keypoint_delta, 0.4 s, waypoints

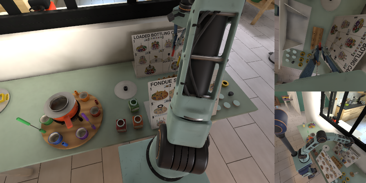R 211 440 610, -1 100 -2, -72 0 70, 11. Base. Camera 750, 0 83 56, 100 0 0

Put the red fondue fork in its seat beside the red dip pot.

R416473464497500512507500486 B500500500
